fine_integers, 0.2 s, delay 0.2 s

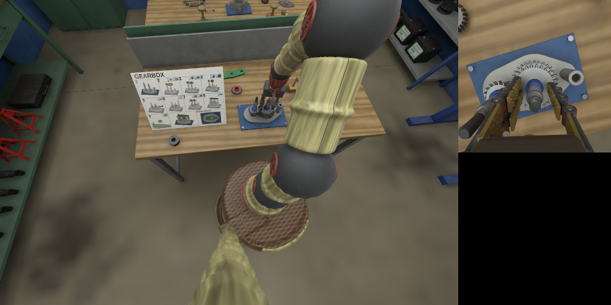R 415 -283 98, 11 -9 -99, -59 -81 1, 45. Camera 24 162 841, 32 -17 -93, -47 -88 0
41530,-28296,9793,29275,-9545,2110,4460

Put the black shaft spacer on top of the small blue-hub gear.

41580,-28373,12395,29273,-9545,2102,4961
